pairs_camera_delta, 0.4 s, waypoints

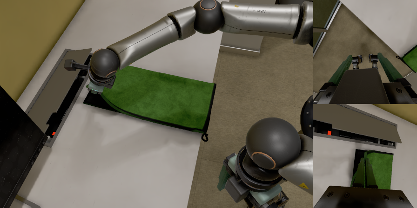R -187 -47 960, -28 22 93, 26 -92 30, 2. L 153 190 591, 0 61 79, -50 -68 53, 80. Camera 798, 0 -61 -79

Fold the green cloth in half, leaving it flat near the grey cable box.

R: position x=-4 y=+8 z=+7 rotation rx=+1.9 ry=-1.6 rz=+0.3 grip=-2 | L: position x=+0 y=+0 z=+0
